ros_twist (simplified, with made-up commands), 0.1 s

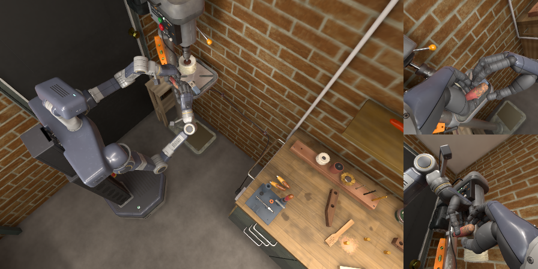R 548 -73 271, 27 96 -1, 34 -8 94, 40, tips 15 19 124, 21 75 125, 4 75 125, -13 75 122, -28 77 110. L 559 -40 274, 13 -5 -99, -96 26 -14, 18, tips 16 -30 124, 22 -62 126, 4 -62 125, -13 -60 121, -28 -59 109. Base. Camera 126 -747 1295, 29 33 -90, 73 -68 -1

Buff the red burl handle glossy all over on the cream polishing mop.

right_twist: {linear: {x: 0.000, y: 0.000, z: 0.000}, angular: {x: 0.00, y: 0.00, z: 0.00}}
right_gripper: {position: 0.040}
right_thumb: {thumb_x: 0.000, thumb_y: 0.000, thumb_z: 0.000}
right_index: {index_x: 0.000, index_y: 0.000, index_z: 0.000}
right_middle: {middle_x: 0.000, middle_y: 0.000, middle_z: 0.000}
right_ring: {ring_x: 0.000, ring_y: 0.000, ring_z: 0.000}
right_little: {little_x: 0.000, little_y: 0.000, little_z: 0.000}
left_twist: {linear: {x: 0.000, y: 0.000, z: 0.000}, angular: {x: 0.00, y: 0.00, z: 0.00}}
left_gripper: {position: 0.003}
left_thumb: {thumb_x: 0.000, thumb_y: 0.000, thumb_z: 0.000}
left_index: {index_x: 0.000, index_y: 0.000, index_z: 0.000}
left_middle: {middle_x: 0.000, middle_y: 0.000, middle_z: 0.000}
left_ring: {ring_x: 0.000, ring_y: 0.000, ring_z: 0.000}
left_little: {little_x: 0.000, little_y: 0.000, little_z: 0.000}
cmd_vel: {linear: {x: 0.000, y: 0.000}, angular: {z: 0.00}}
